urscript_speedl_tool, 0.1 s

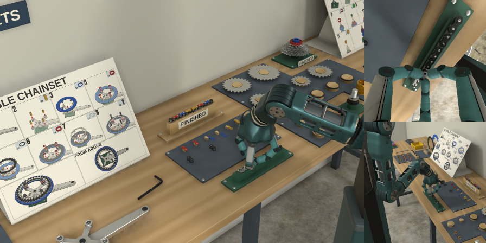R 170 811 986, 0 100 0, 62 0 -78, 13, tips 0 -15 136, 12 7 136, -12 7 136. Base. Camera 843, -2 56 83, 100 3 0

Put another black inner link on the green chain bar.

speedl(in_tool([0.000, 0.000, 0.011, 0.00, 0.00, 0.00]), a=5)
rq_move(255)
set_thumb([0.000, 0.000, 0.000])
set_index([0.000, 0.000, 0.000])
set_middle([0.000, 0.000, 0.000])
set_base([0.000, 0.000, 0.00])
